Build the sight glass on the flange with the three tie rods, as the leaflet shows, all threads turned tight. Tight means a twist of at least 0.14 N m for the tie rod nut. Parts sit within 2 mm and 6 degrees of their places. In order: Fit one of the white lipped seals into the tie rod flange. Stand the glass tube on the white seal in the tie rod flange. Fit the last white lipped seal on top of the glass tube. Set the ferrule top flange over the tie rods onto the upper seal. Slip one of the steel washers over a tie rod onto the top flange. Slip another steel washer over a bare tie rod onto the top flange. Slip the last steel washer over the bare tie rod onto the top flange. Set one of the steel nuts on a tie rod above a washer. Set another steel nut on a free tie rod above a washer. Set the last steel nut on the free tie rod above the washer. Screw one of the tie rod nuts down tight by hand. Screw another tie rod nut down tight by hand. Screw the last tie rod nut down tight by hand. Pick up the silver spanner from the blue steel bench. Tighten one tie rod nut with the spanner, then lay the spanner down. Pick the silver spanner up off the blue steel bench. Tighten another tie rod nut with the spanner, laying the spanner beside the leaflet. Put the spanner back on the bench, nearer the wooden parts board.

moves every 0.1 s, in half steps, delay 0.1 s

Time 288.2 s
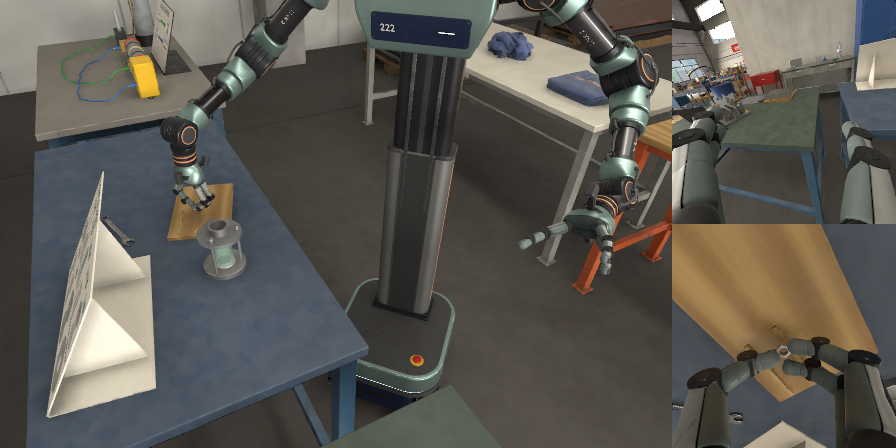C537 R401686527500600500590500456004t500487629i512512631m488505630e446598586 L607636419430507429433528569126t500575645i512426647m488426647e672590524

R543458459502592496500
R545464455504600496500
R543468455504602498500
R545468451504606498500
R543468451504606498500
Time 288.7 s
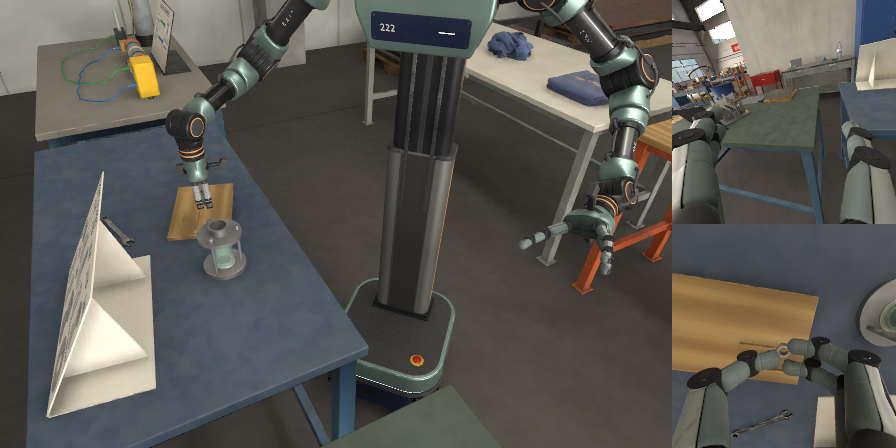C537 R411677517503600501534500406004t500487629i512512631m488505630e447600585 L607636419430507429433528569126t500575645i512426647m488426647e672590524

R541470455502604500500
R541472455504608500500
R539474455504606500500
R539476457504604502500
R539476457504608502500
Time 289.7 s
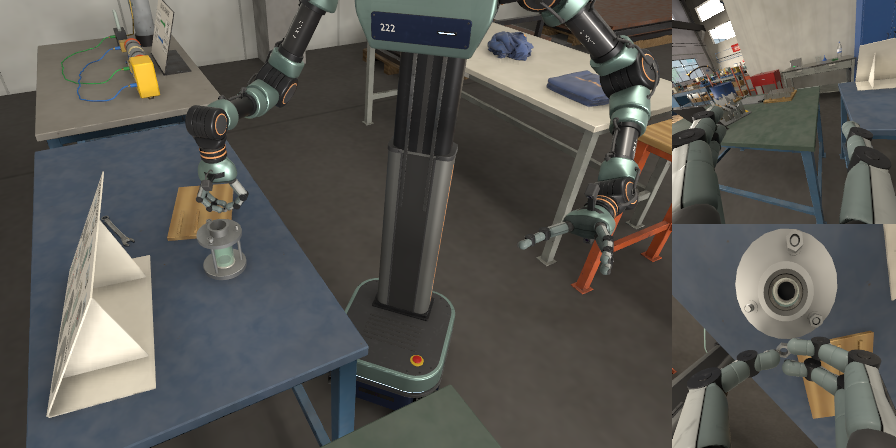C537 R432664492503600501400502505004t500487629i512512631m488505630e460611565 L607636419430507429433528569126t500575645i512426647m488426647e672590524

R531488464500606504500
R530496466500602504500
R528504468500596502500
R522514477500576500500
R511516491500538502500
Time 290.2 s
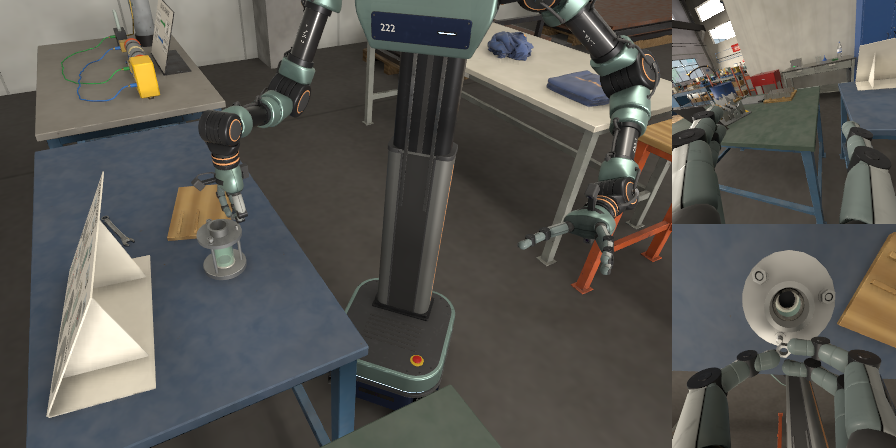C537 R441663481500600500452500588004t500487629i512512631m488505630e470614555 L607636419430507429433528569126t500575645i512426647m488426647e672590524

R502514500
R500510504500502500500
hold
Rt500502500i500495497
hold
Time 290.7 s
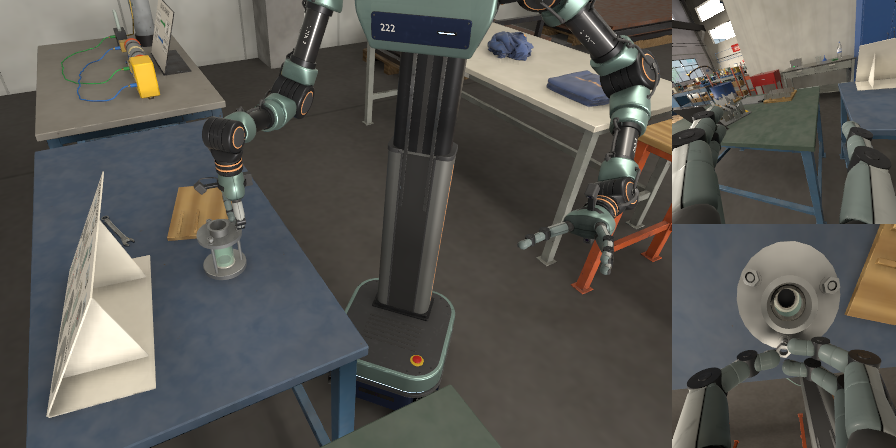C537 R442666481500600500462500592004t500487629i512512631m488505630e472615554 L607636419430507429433528569126t500575645i512426647m488426647e672590524

hold
R500502504
R500506506t500503498i500495497
R500506504
R498504502
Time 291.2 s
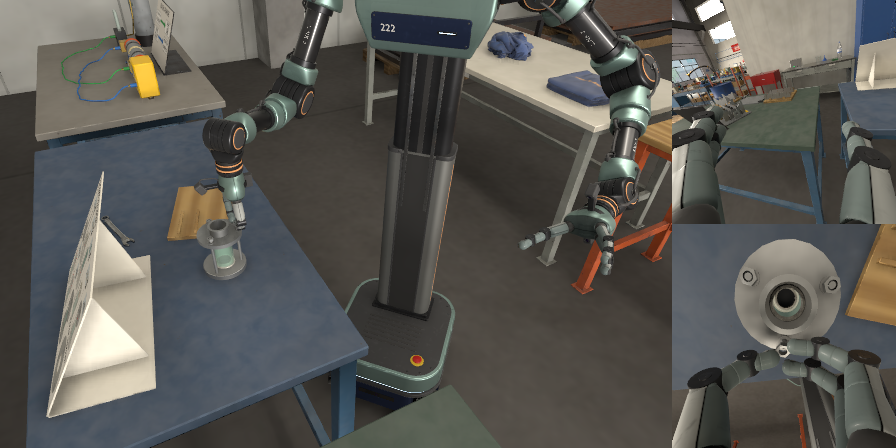C537 R442667481500600500462500592004t500487630i512511631m488505630e472615554 L607636419430507429433528569126t500575645i512426647m488426647e672590524

hold
hold
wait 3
R500500504
R500502504
R500506504
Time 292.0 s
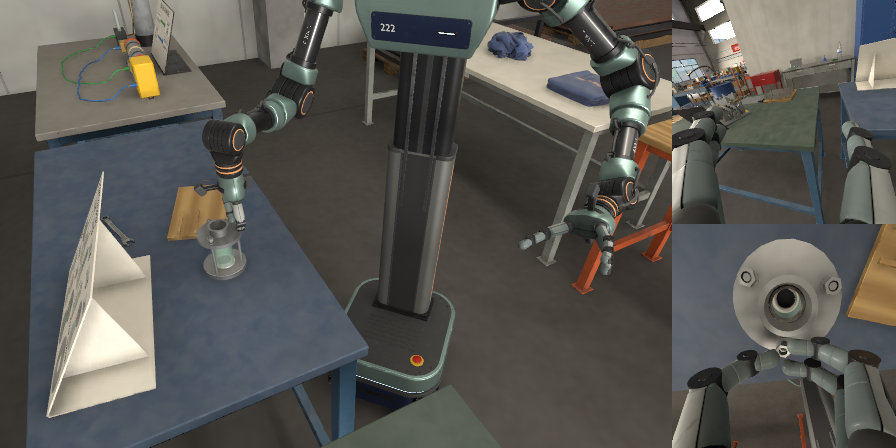C537 R442667481500600500462500592004t500487630i512511631m488505630e472615554 L607636419430507429433528569126t500575645i512426647m488426647e672590524

R500506502
R500506502
R500504502
R500504502
hold
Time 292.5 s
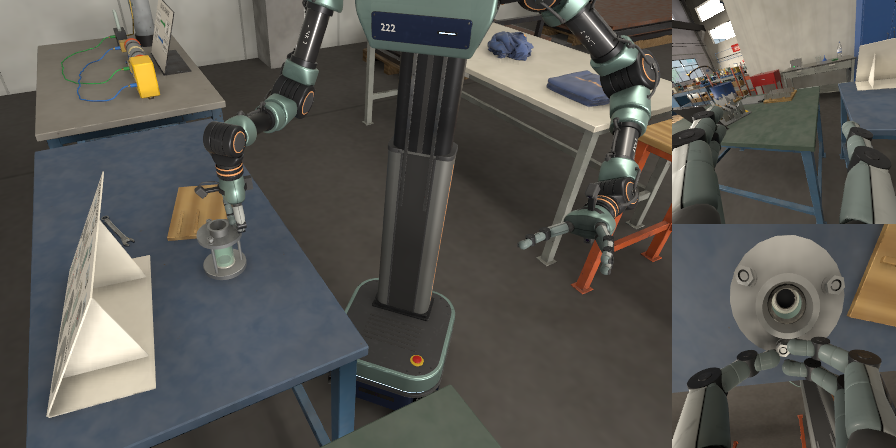C537 R442669481500600500462500592004t500487630i512511630m488505630e472615554 L607636419430507429433528569126t500575645i512426647m488426647e672590524

hold
Ri500496499m500499500
Rt500501500i500499500m500499500
Rt500499500i500501500m500501500
Rt500497500i500502500m500503500
Rt500496500i500504500m500505500
Rt500495500i500505500m500505500
Rt500495500i500506500m500511501
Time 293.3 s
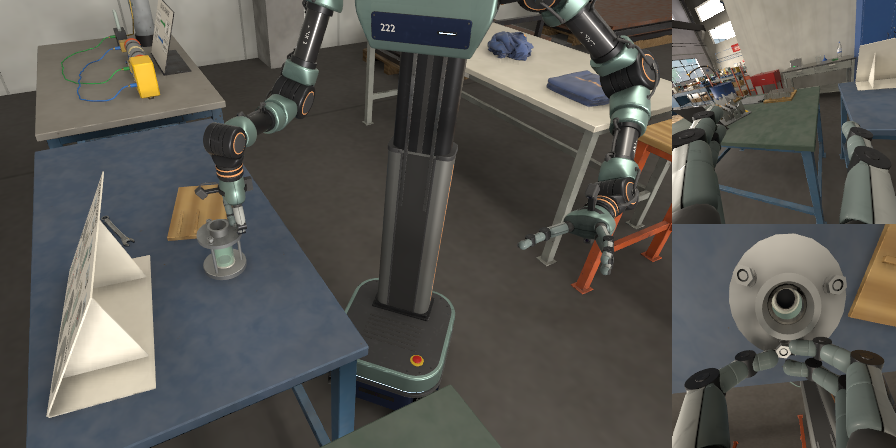C537 R442669481500600500462500592008t500485629i512513630m488507629e473615554 L607636419430507429433528569126t500575645i512426647m488426647e672590524

Ri500504500m500510501
hold
hold
hold
Rm500501500
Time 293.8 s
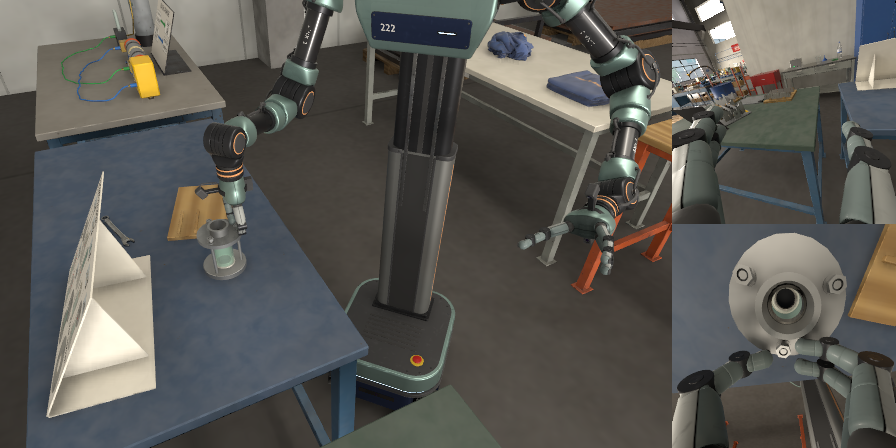C537 R442669481500600500462500592022t500480629i512519631m488518631e473615554 L607636419430507429433528569126t500575645i512426647m488426647e672590524

R500494502
R498478504500496500500
R496464504500488500500
R486464505500458500500
R473470508500428500500
R465480512500408500500
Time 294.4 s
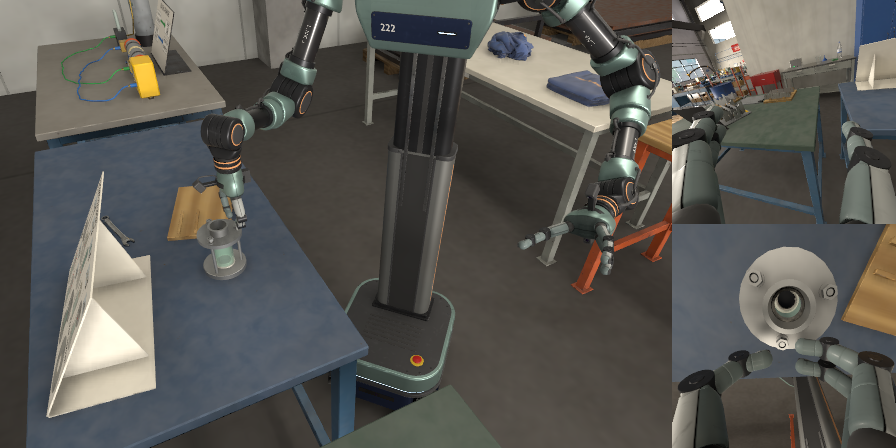C537 R441664481500600500455500589022t500480629i512519631m488519631e470615555 L607636419430507429433528569126t500575645i512426647m488426647e672590524

R463488512500400498500
R461490511500396498500
R461490513500392500500
R461492513498392500500
R461496513498394500500
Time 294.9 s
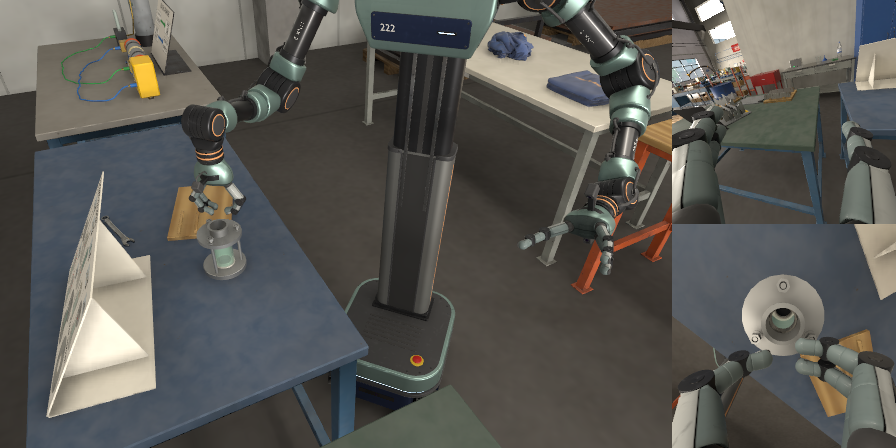C537 R432660483500600500402500522022t500480629i512519631m488519631e462611556 L607636419430507429433528569126t500575645i512426647m488426647e672590524

R463502513500400500500
R467506512500412500500
R479512509500444500500
R492514505500476502500
R500512502
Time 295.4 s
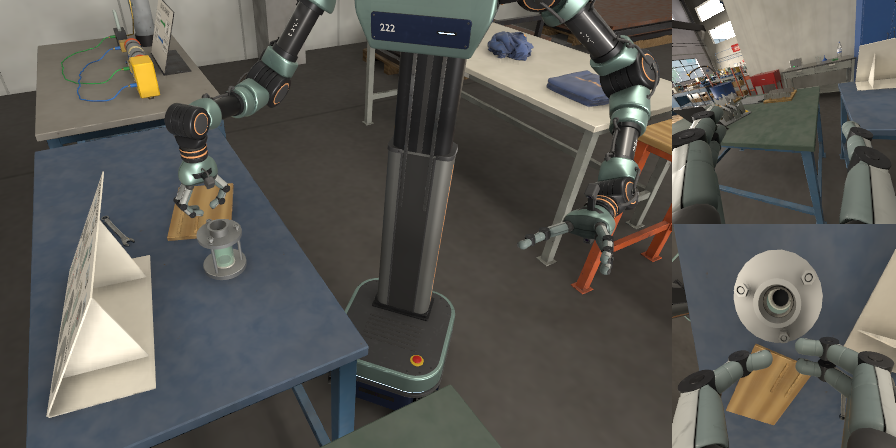C537 R422661486500600500421500439022t500480629i512519631m488519631e456608558 L607636419430507429433528569126t500575645i512426647m488426647e672590524

hold
hold
hold
hold
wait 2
Rt500512506i500491503m500491503
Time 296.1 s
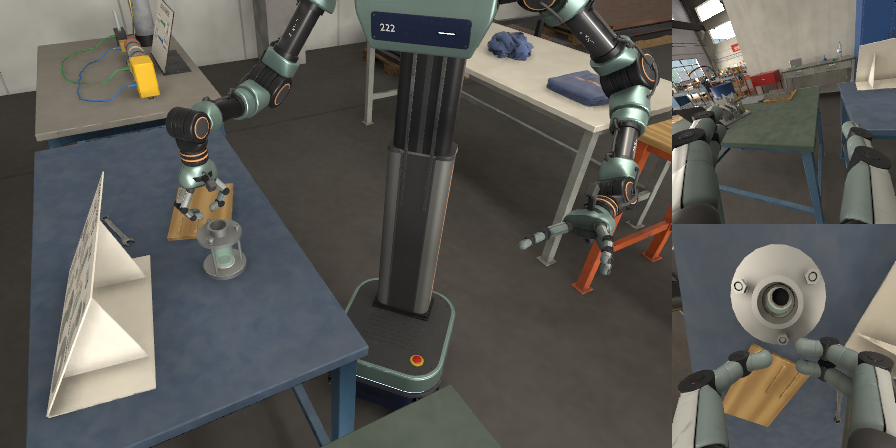C537 R422663486500600500424500435022t500480629i512519631m488519631e457608558 L607636419430507429433528569126t500575645i512426647m488426647e672590524

Rt500510508
Rt500512506i500490503m500490503
Rt500510502i500490502m500490502
Rt500507501i500490502m500490502
Ri500490502m500490502
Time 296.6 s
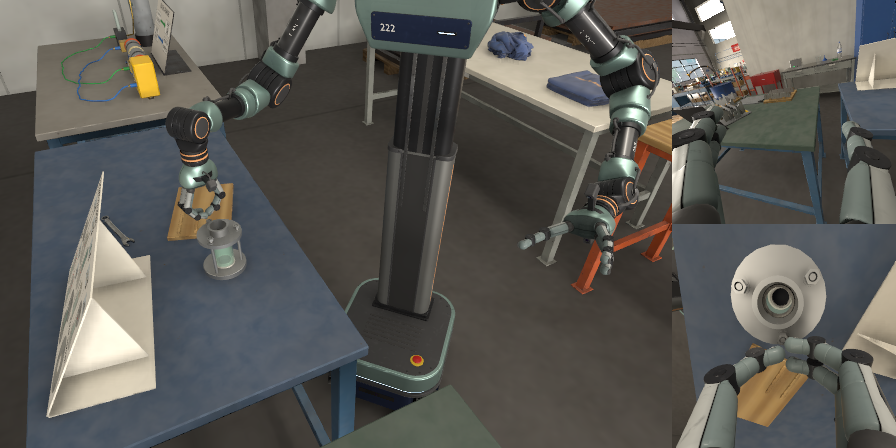C537 R422663486500600500424500435000t500492637i512509634m488509634e457608558 L607636419430507429433528569126t500575645i512426647m488426647e672590524

Rt500501502i500495503m500495503
Ri500499504m500499504
Rt500501501i500502505m500502505
Rt500501501i500503505m500503505
Rt500501501i500504505m500504505
Rt500498502i500505504m500505504
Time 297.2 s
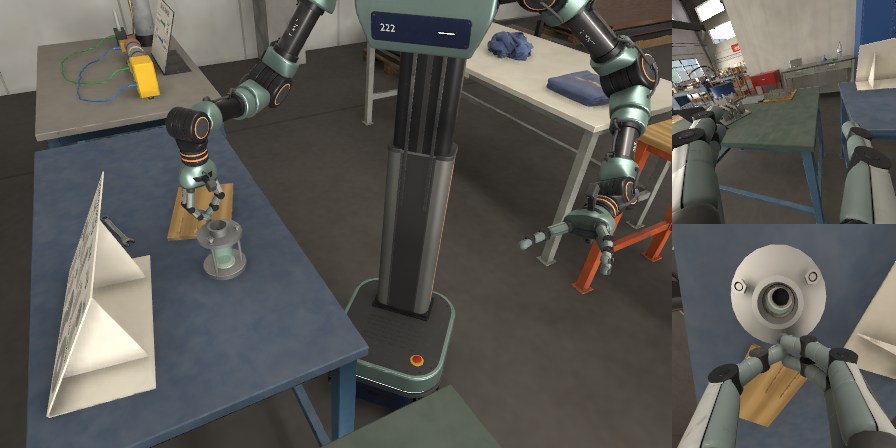C537 R422663486500600500424500435000t500494641i512505642m488505642e457608558 L607636419430507429433528569126t500575645i512426647m488426647e672590524

R500502502500494500500t500496504
R500510502500468500500t500496504
R500518500500452498500
R502514502500504498500t500499501
R504508504500572500500t500499501i500499501
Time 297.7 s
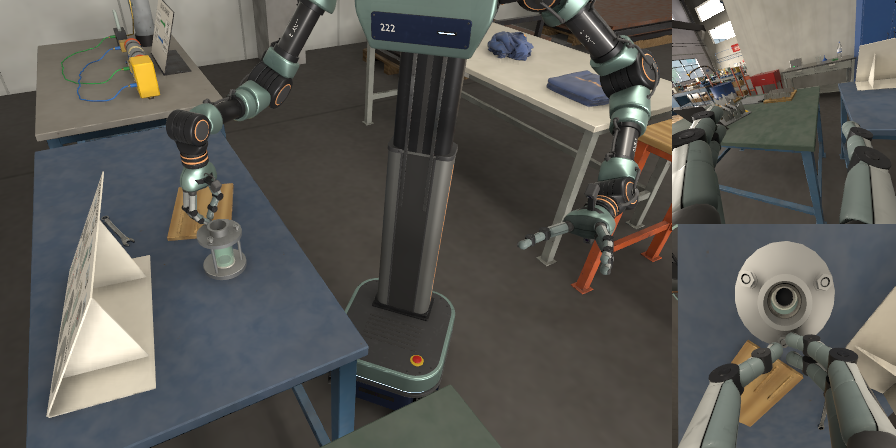C537 R422665486500600500438500421003t500489645i512510646m488510646e457609557 L607636419430507429433528569126t500575645i512426647m488426647e672590524

R504506504500606500500
R506504504500614500500t500501499i500495500
R506500504500616500500t500504498i500493499
R506498502500610500500t500506497i500492498
R504492502500570500500t500508496i500491496
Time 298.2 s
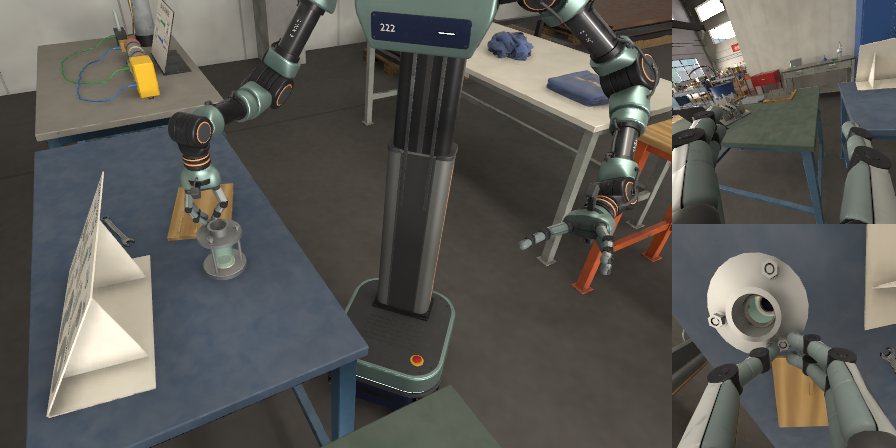C537 R423666487500600500401500485007t500487646i512511648m488510646e458609558 L607636419430507429433528569126t500575645i512426647m488426647e672590524

R502486502500508500500
R498486502498450500500
R496490502498410500500
R496496502500392500500t500495503i500503500
R496498500500388500500t500491505i500505501
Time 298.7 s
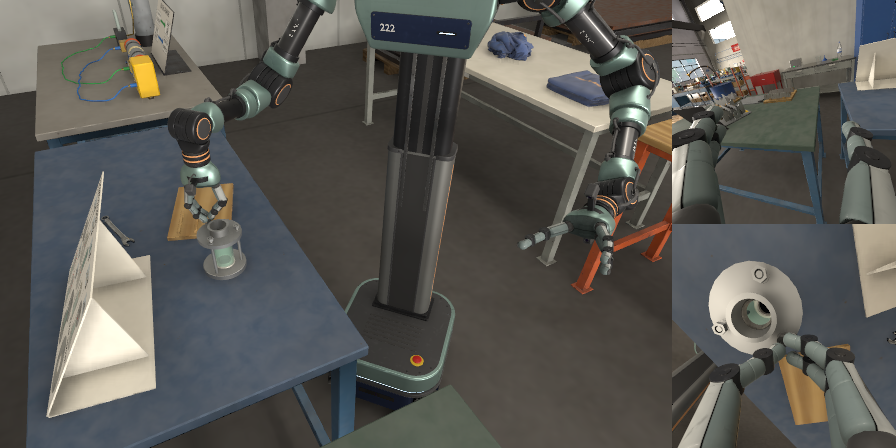C537 R423664487500600500400500501000t500493643i512508646m488510646e457609559 L607636419430507429433528569126t500575645i512426647m488426647e672590524

R496504498500392500500t500494503i500507500
R496512498500406500500t500499500i500503500
R500514500500458500500t500502499i500499500
R502506504500540500500t500504498
R504502506500594500500t500506498i500496500
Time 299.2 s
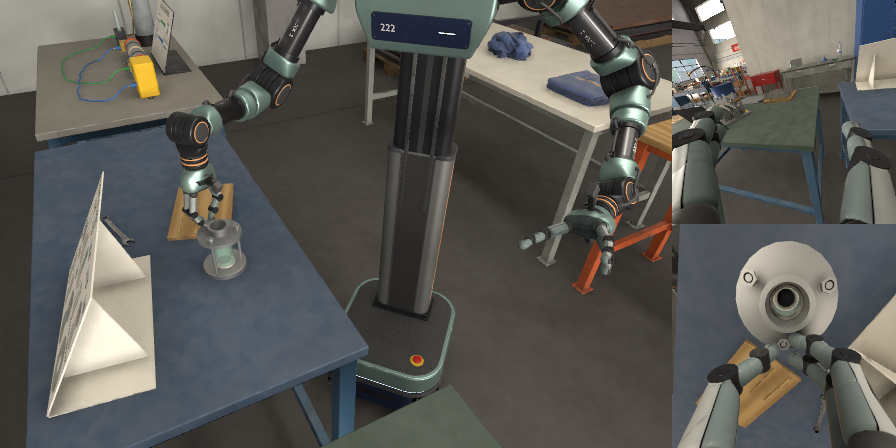C537 R422665486500600500439500421007t500487646i512513646m488510646e457609557 L607636419430507429433528569126t500575645i512426647m488426647e672590524

R504500504500612500500t500507497i500494499
R506498504500616500500t500508497i500492499
R506498502500612500500t500509497i500490498
R504496502500594500500i500488497
R500488502500540500500i500487494
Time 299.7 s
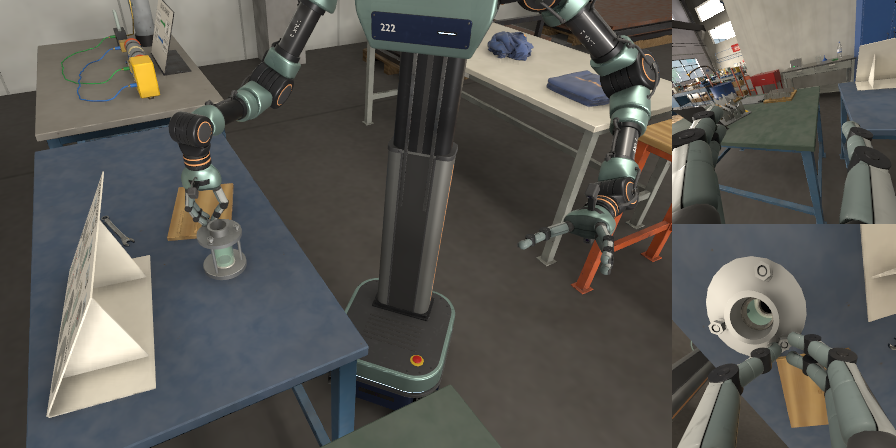C537 R423666487500600500400500506005t500489646i512512648m488510646e458609558 L607636419430507429433528569126t500575645i512426647m488426647e672590524

R498484502500480500500
R496488502500428500500
R496496502500398500500t500496501i500503500
R496498500500386500500t500491502i500505500
R496500500500386500500t500489503i500507501
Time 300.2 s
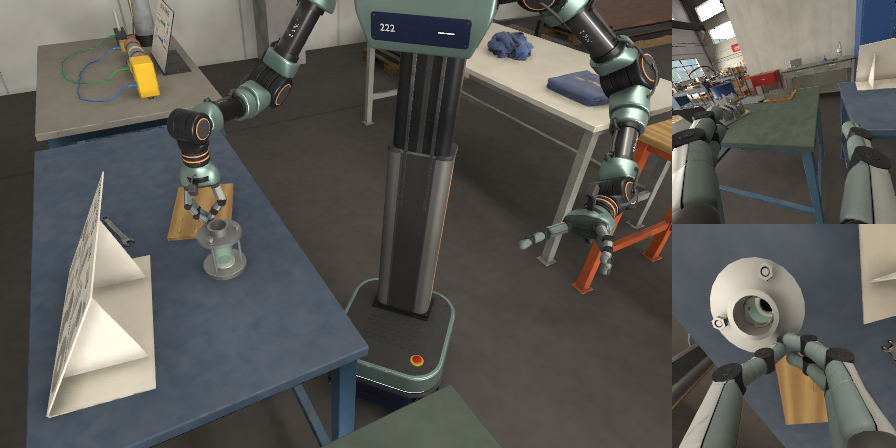C537 R423664487500600500402500481000t500493644i512507646m488510646e457609558 L607636419430507429433528569126t500575645i512426647m488426647e672590524

R498508500498400500500t500497501i500504501
R498514500498424500500t500502499i500499500
R500510502500498500500t500504499
R502502504500570500500t500503499i500496499
R504500506500608500500t500505499i500495500
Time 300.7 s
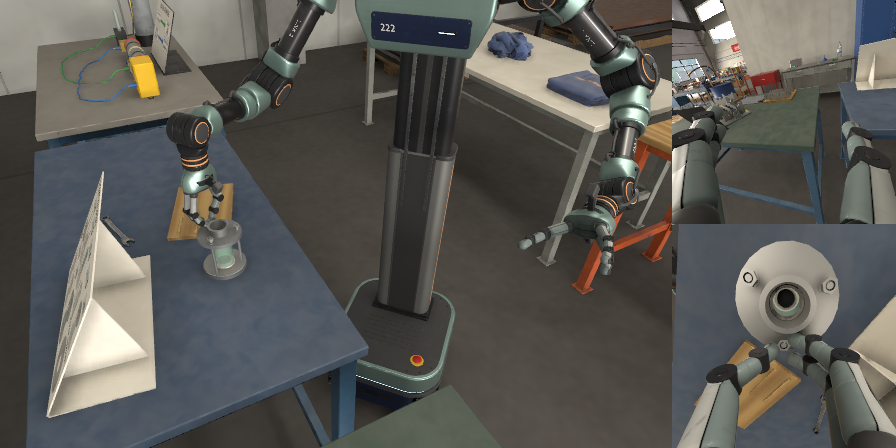C537 R422666486500600500434500425007t500487646i512512647m488510646e457609558 L607636419430507429433528569126t500575645i512426647m488426647e672590524

R506500504500614500500t500507498i500493499
R506498502500614500500t500509498i500492499
R506498502500610500500t500510497i500491498
R504492502500570500500t500511496i500489496
R500486502500510500500t500511495i500488494
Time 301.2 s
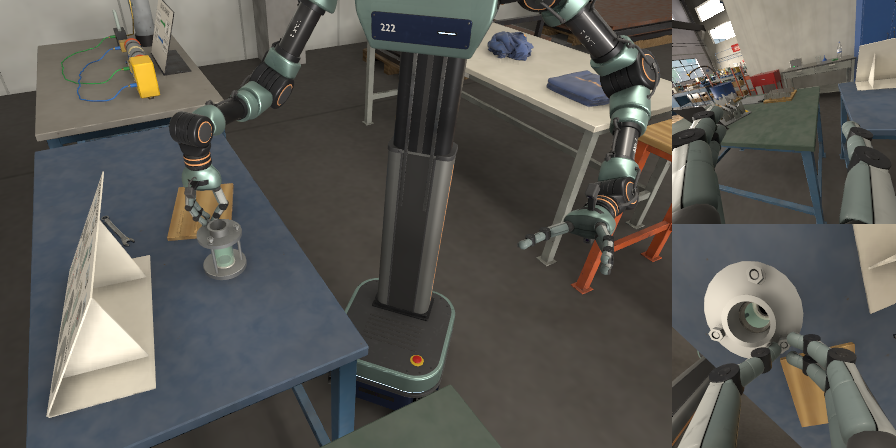C537 R423666487500600500400500506005t500488646i512511648m488510646e458609558 L607636419430507429433528569126t500575645i512426647m488426647e672590524

R496486502500450500500
R494492502500410500500
R494498502500390500500t500492502i500503500
R496498500500386500500t500488503i500505500
R496502500500396500500t500485504i500507501
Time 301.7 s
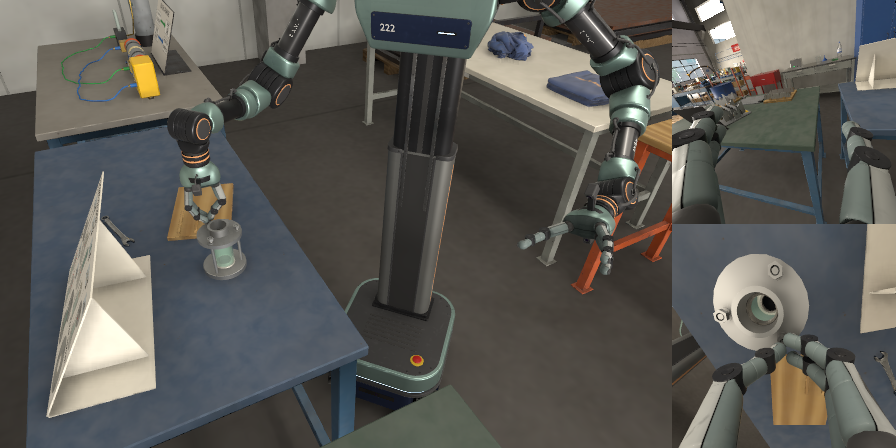C537 R423664487500600500405500470000t500494644i512508646m488510646e457609558 L607636419430507429433528569126t500575645i512426647m488426647e672590524

R498512500500408500500t500497501i500503501
R500514500500460500500t500504499i500499500
R502506504500538500500t500507498i500497500
R504500506500592500500
R506498506500610500500t500506498i500496499
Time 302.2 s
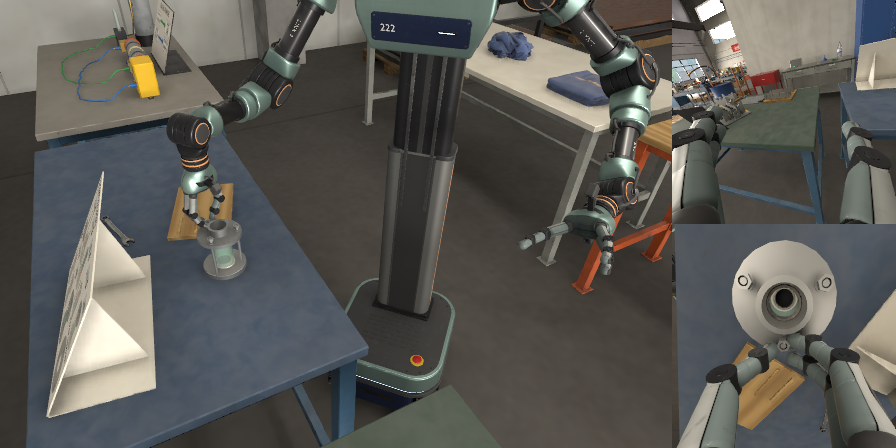C537 R422666486500600500428500431008t500486646i512512647m488510646e458609557 L607636419430507429433528569126t500575645i512426647m488426647e672590524

R506498504500616500500t500508498i500494499
R506498502500616500500t500510497i500492498
R504494502500596500500t500510496i500490497
R502488502500542500500t500511495i500488495
R498484502500480500500i500486494
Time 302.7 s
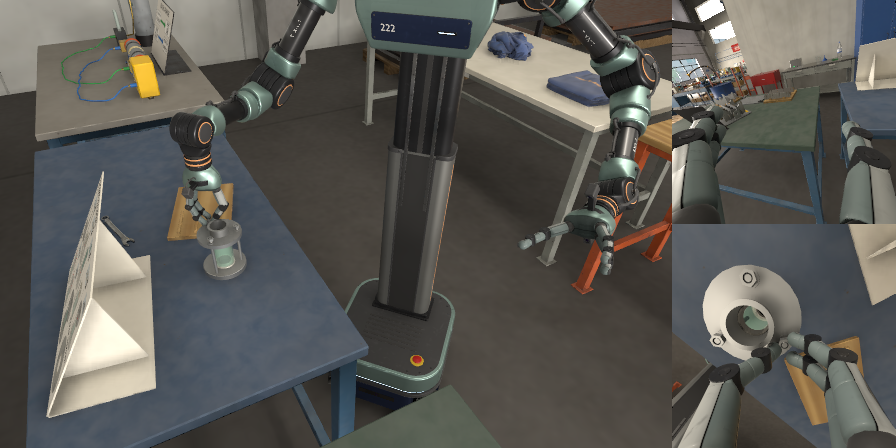C537 R424666487500600500402500522005t500489646i512512648m488510646e458609558 L607636419430507429433528569126t500575645i512426647m488426647e672590524

R494488502498428500500
R494496502498398500500t500494502i500502500
R496494502500386500500t500490503i500503500
R496492500500394500500t500486504i500506501
R498494500500432500500t500496502i500503501
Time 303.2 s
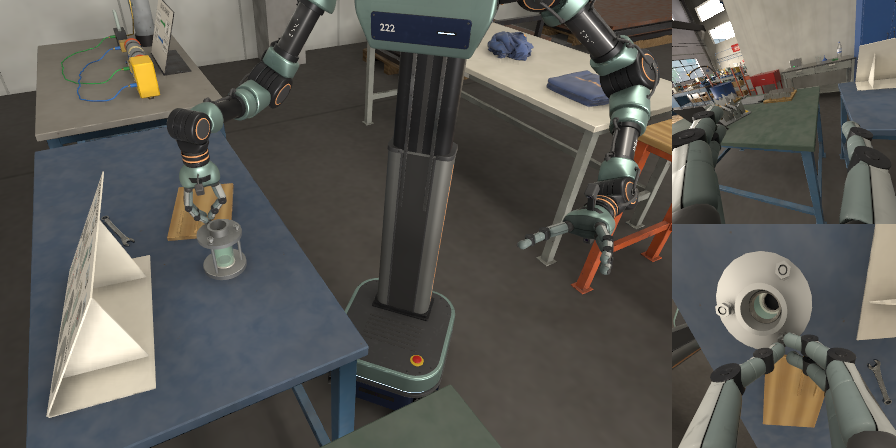C537 R423664487500600500408500460002t500490645i512509646m488510646e457609558 L607636419430507429433528569126t500575645i512426647m488426647e672590524

Rt500502499i500500501
Rt500506498i500498500
hold
hold
R498510500500464500500
